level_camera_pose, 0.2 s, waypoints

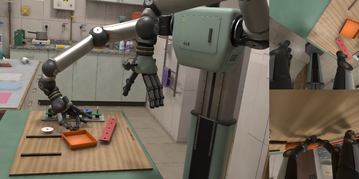R -226 496 1208, 62 72 -31, 54 -11 83, 15, tips 0 -18 145, 23 91 139, 0 14 146, -23 91 139. L 44 264 955, 0 100 0, -71 0 71, 126, tips 0 76 145, 23 -74 147, 0 -74 147, -23 -74 147. Base. Camera 527, 2 24 97, 100 -9 0
R444624552562572469554489583015t500500500i500500500m500500500r500500500 L511566489500600500429500571126t500500500i500500500m500500500r500500500 B500500500

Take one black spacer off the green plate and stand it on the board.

R443625552562572469554489583000t500503499i500504497m500494498r500504497
